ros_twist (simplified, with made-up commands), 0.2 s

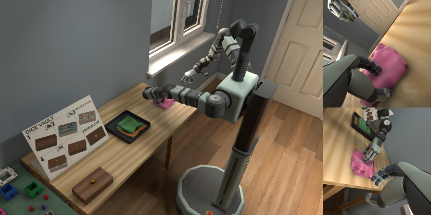R 470 -244 126, 8 14 -99, 58 80 16, 27, tips 13 20 104, 20 59 105, 5 59 105, -8 34 55. L 556 -33 19, 0 -14 -99, 9 99 -14, 40, tips 13 -13 104, 20 -66 105, 5 -66 105, -9 -33 55. Base. Camera -263 1276 1194, 41 -67 -62, -82 -57 8

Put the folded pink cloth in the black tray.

right_twist: {linear: {x: 0.000, y: 0.000, z: 0.000}, angular: {x: 0.00, y: 0.00, z: 0.00}}
right_gripper: {position: 0.027}
right_thumb: {thumb_x: 0.000, thumb_y: 0.000, thumb_z: 0.000}
right_index: {index_x: 0.000, index_y: 0.000, index_z: 0.000}
right_middle: {middle_x: 0.000, middle_y: 0.000, middle_z: 0.000}
right_ring: {ring_x: 0.000, ring_y: 0.000, ring_z: 0.000}
left_twist: {linear: {x: -0.001, y: 0.000, z: -0.015}, angular: {x: 0.00, y: 0.00, z: 0.00}}
left_gripper: {position: 0.040}
left_thumb: {thumb_x: 0.000, thumb_y: 0.000, thumb_z: 0.000}
left_index: {index_x: 0.000, index_y: 0.000, index_z: 0.000}
left_middle: {middle_x: 0.000, middle_y: 0.000, middle_z: 0.000}
left_ring: {ring_x: 0.000, ring_y: 0.000, ring_z: 0.000}
cmd_vel: {linear: {x: 0.000, y: 0.000}, angular: {z: 0.00}}
